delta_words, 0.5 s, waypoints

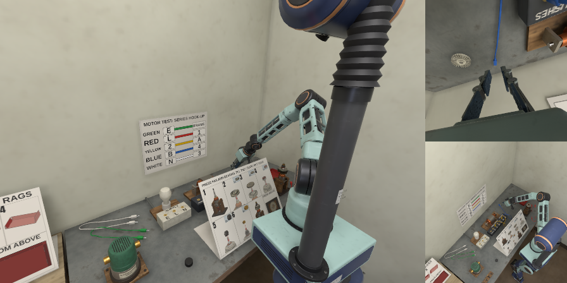R 155 578 1130, -32 80 50, -84 0 -55, 29. Base. Camera 671, 1 34 94, 100 -2 0

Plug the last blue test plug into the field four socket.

R left 13 down 56 away 32 tipaway 8 ccw 11 tipleft 7 open 4 B500500500
